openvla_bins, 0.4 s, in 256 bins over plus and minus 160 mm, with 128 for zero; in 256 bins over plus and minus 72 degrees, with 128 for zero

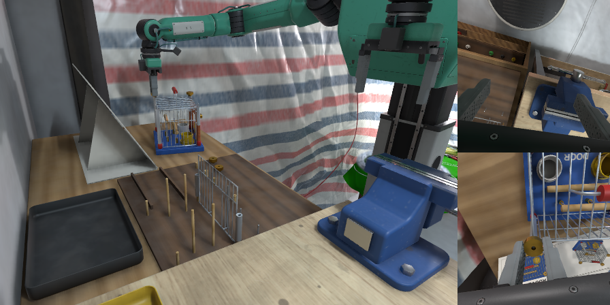R -273 -221 1073, -2 92 39, 39 36 -85, 23. L 310 -118 567, -2 92 39, 59 32 -74, 110. Base. Camera 387, 2 -92 -39

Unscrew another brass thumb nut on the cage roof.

128 129 128 126 211 163 89 128 128 128 128 128 128 255 128 128 128
